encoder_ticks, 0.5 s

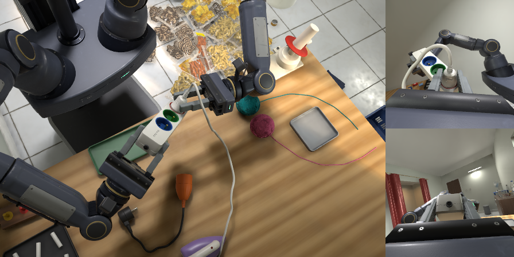R joints 22 52 24 83 68 95 65, 500 -63 282, -20 89 41, 94 29 -17, 54. L joints 37 56 48 87 34 81 -133, 451 63 229, -34 -93 11, -90 29 -33, 32. Torso joints 454. Camera 705 -193 960, -23 29 -93, 65 76 8
2297,2638,2316,2994,2819,3128,2789,54,2475,2686,2595,3041,2438,2971,535,32,454

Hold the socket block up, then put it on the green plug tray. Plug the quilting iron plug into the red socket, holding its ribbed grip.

2285,2559,2239,3008,2650,3089,2742,53,2415,2622,2554,3040,2367,2965,620,0,454
